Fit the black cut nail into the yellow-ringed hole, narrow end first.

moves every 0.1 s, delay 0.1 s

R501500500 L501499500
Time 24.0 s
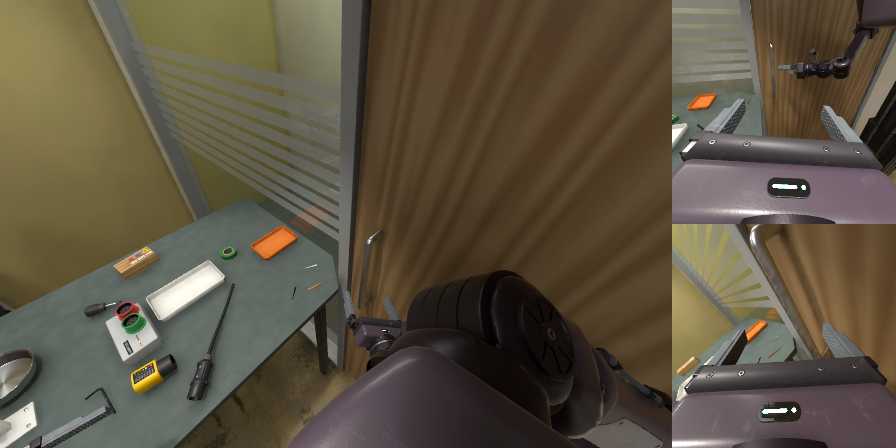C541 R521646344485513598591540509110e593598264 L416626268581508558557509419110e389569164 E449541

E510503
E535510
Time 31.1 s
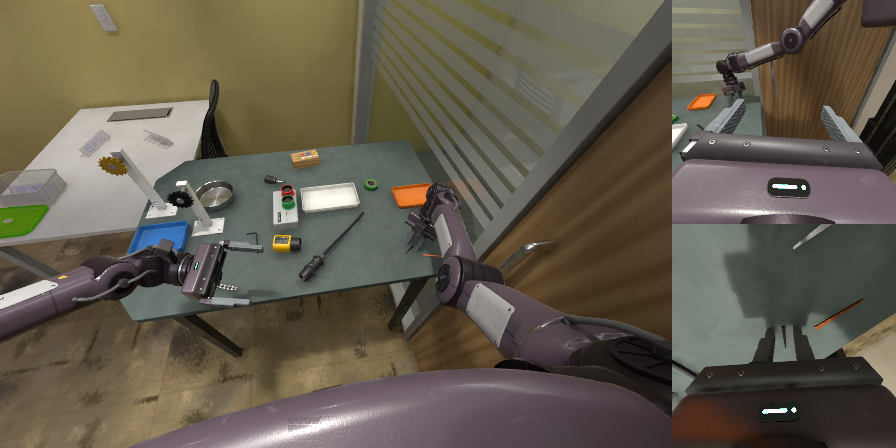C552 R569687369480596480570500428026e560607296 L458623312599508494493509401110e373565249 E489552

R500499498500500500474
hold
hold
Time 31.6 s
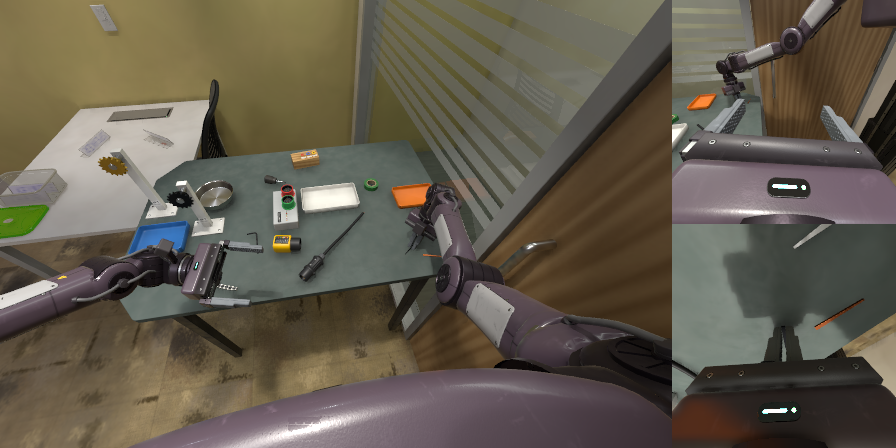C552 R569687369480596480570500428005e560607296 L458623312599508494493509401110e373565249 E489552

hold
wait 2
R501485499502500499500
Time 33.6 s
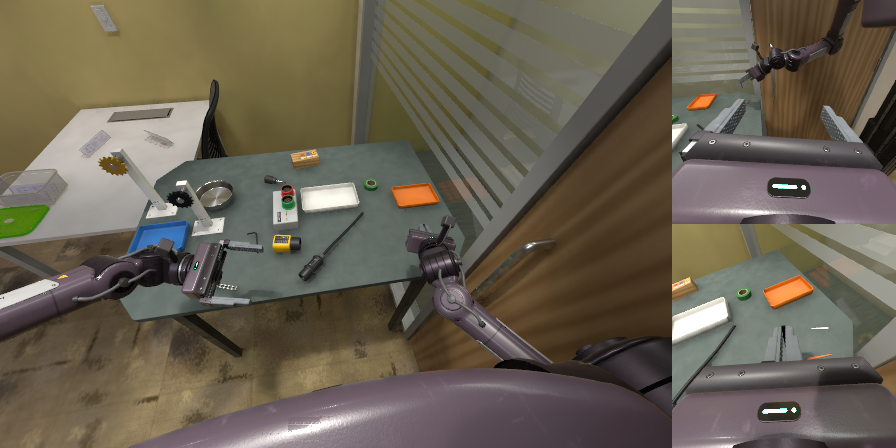C552 R565646360517540590598504480005e600609236 L458622313599508494493509401110e372565249 E489552

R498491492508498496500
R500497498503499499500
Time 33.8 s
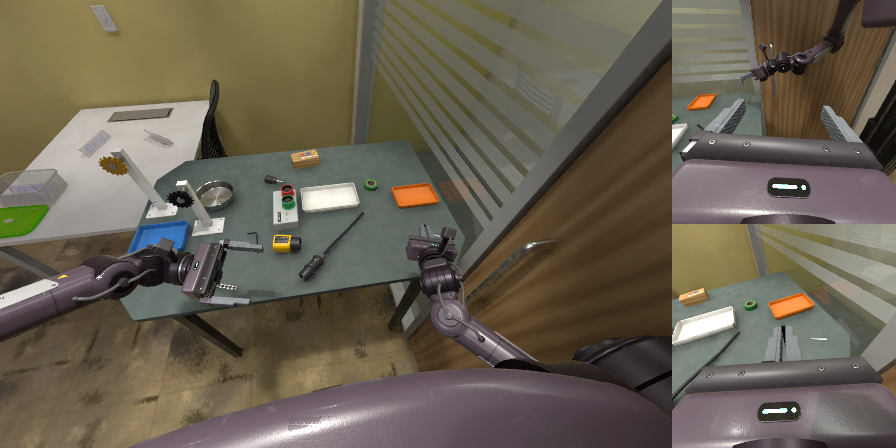C552 R565643358516530594598501482000e601609235 L458622313599508494493509401110e373565250 E489552

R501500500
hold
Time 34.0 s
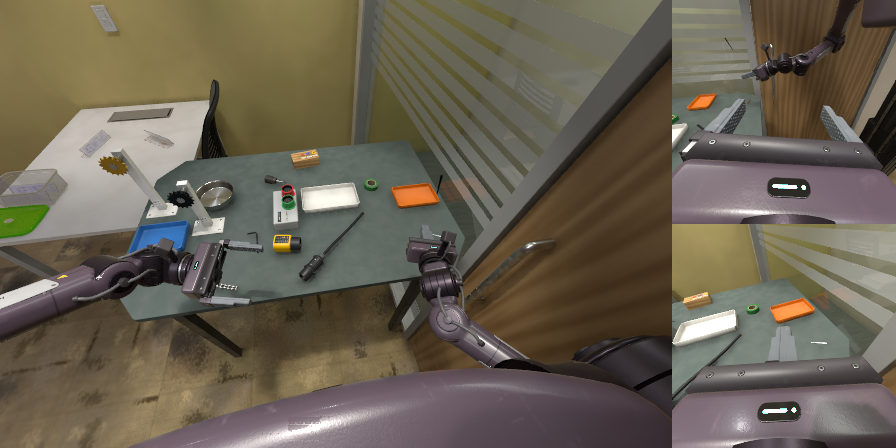C552 R565643358516529594599501483000e601609235 L458622313599508494493509401110e373565250 E489552

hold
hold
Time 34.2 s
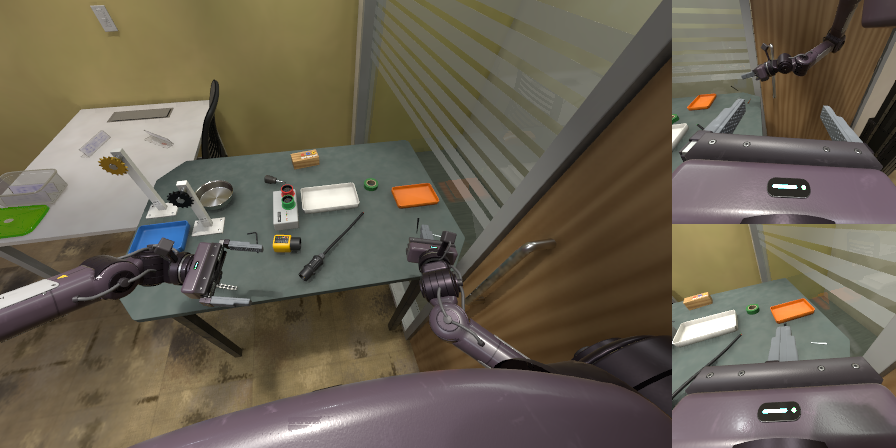C552 R565643358516529594599501483000e601609234 L458622313599508494493509401110e373565249 E489552

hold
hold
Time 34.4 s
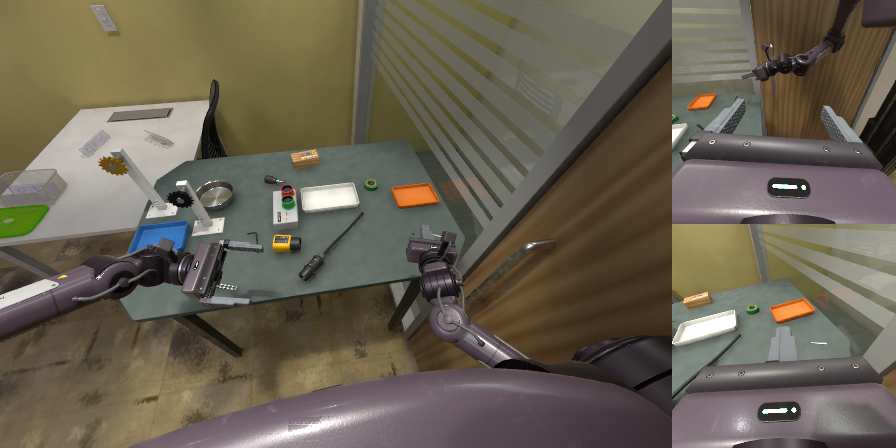C552 R565643358516529594599501483000e601609235 L458622313599508494493509401110e373565249 E489552

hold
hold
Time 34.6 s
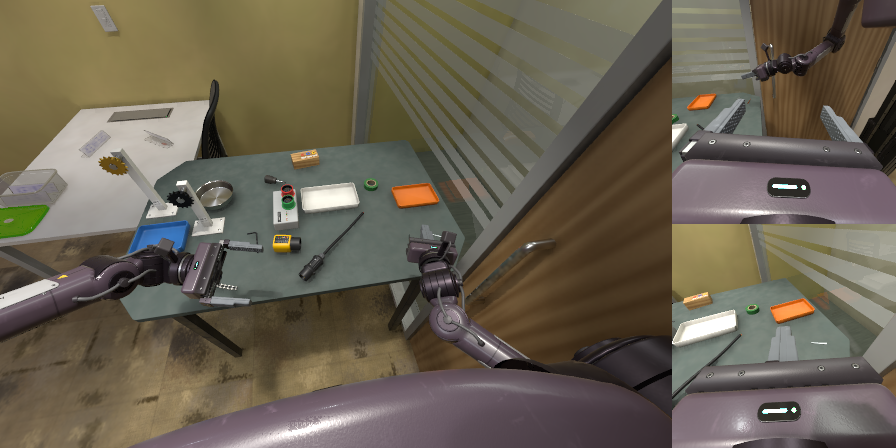C552 R565643358516529594599501483000e601609235 L458622313599508494493509401110e373565249 E489552

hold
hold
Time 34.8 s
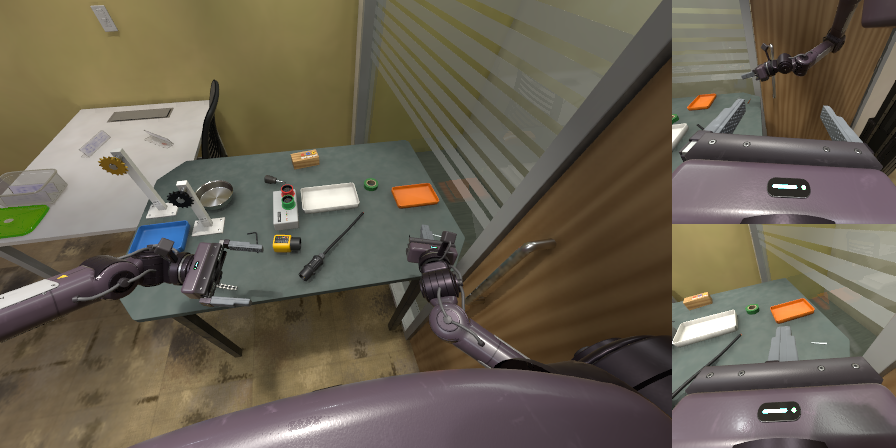C552 R565643358516529594599501483000e601609235 L458622313599508494493509401110e373565249 E489552

R502513506495500501529
R503528513488499502500
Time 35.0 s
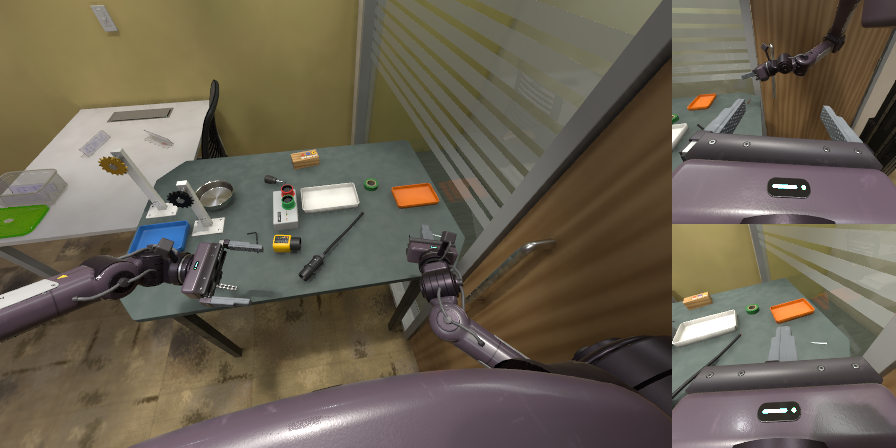C552 R565643358516529594599501483000e601609235 L458622313599508494493509401110e373565249 E489552

R503541520479499503500
R504550522471499504500e490510526
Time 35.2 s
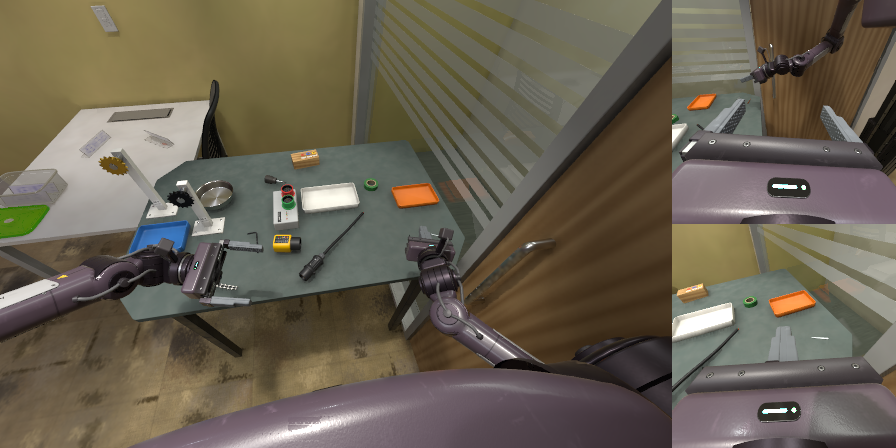C552 R565649361515537591599501483000e601610238 L458622313599508494493509401110e373565250 E489552

R506552521468499504500e478516529
R505550517469499504500e468520535
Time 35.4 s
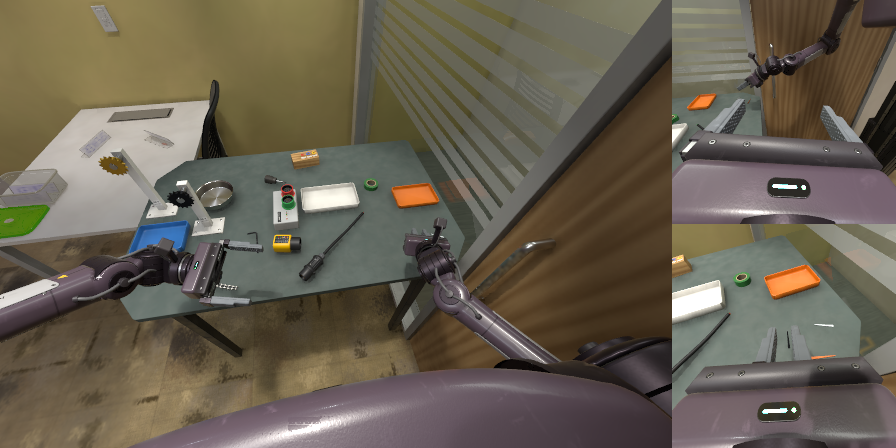C552 R566664368513561578599500484029e596614246 L458622313599508494493509401110e373565249 E489552

R503539512477499503500
R501528508487499502500
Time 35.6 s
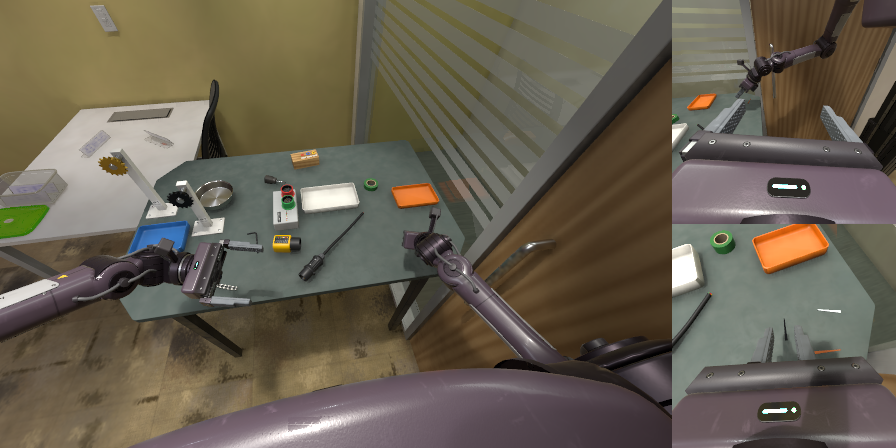C552 R568672371511574566599500484029e592616250 L458622313599508494493509401110e372565249 E489552

R500514504495499501500
hold
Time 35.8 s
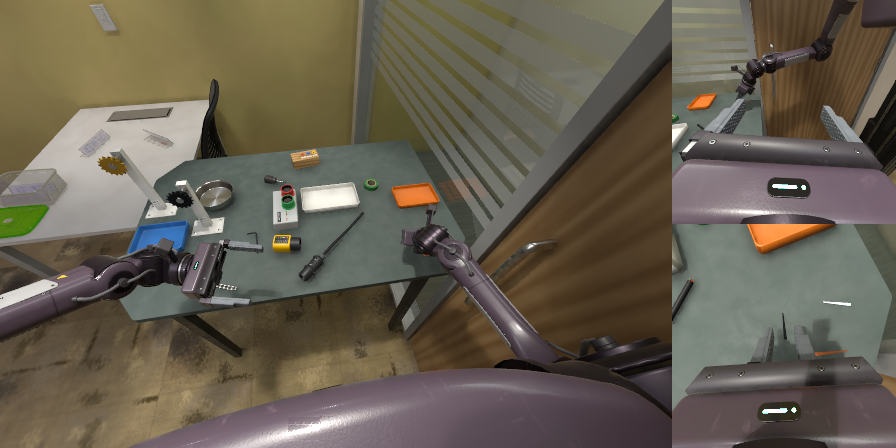C552 R568680373509582557599500484029e588618256 L458622312599508494493509401110e373565248 E489552

R500499499
hold
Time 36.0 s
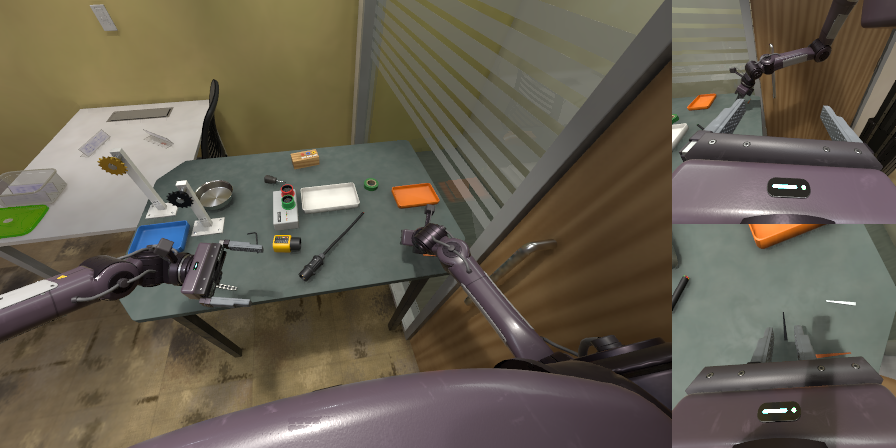C552 R568680373509582557599500485029e588618256 L458622312599508494493509401110e373565249 E489552

hold
hold
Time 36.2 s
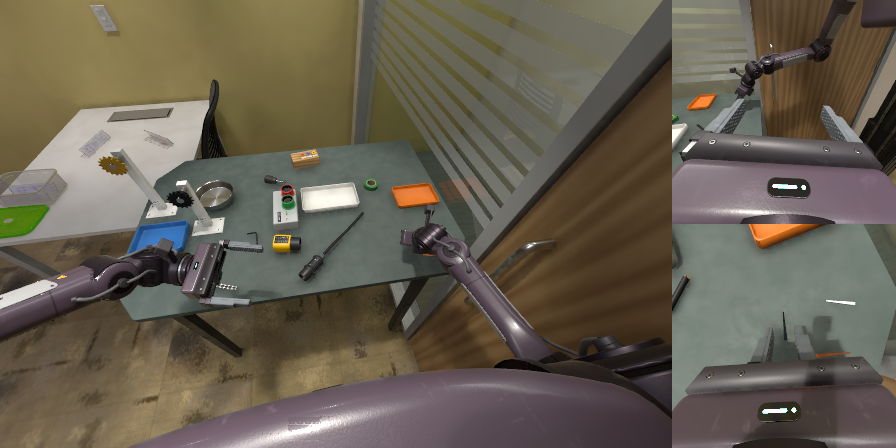C552 R568680374509582557599500485029e588618257 L458622313599508494493509401110e372565249 E489552

hold
hold
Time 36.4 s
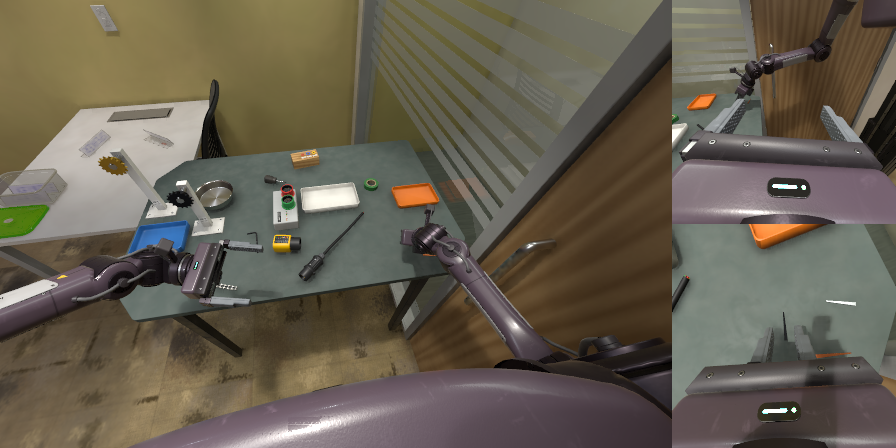C552 R568680374509582557599500485029e588618257 L458622313599508494493509401110e373565249 E489552

hold
R501500498
R501503499
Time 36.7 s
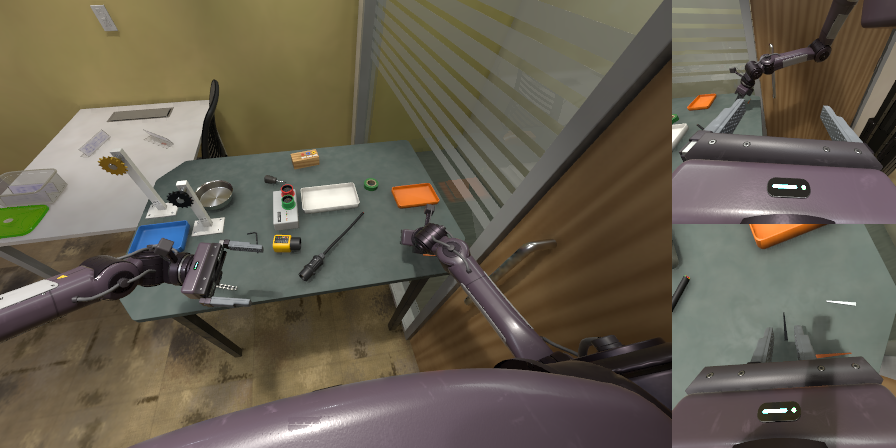C552 R568680374509582557599500485029e588618257 L458622313599508494493509401110e373565249 E489552

R500505499
R500505499
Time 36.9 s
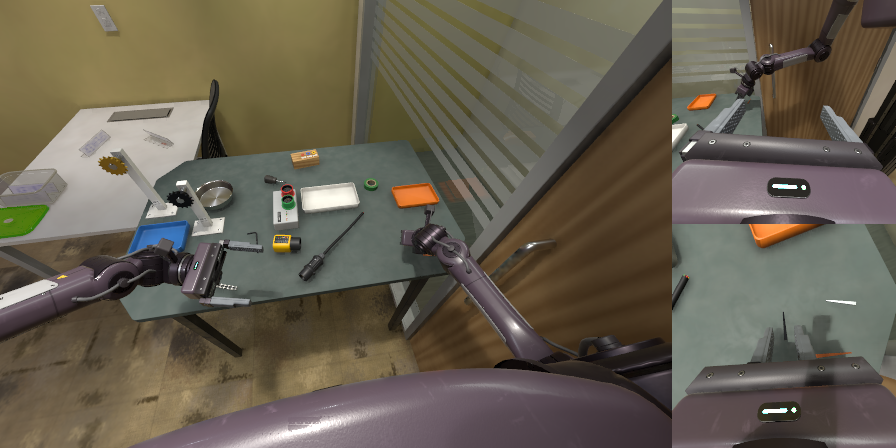C552 R568681374509582557599500485029e588618257 L458622313599508494493509401110e373565249 E489552

R501505499499499500500
R501504499
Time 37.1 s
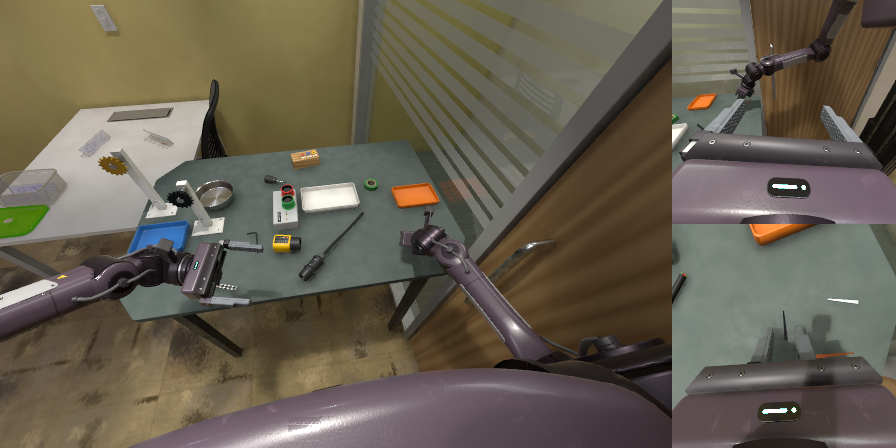C552 R568682373509582557599500485029e588618257 L458622313599508494493509401110e373565249 E489552

R501504499
R501505499
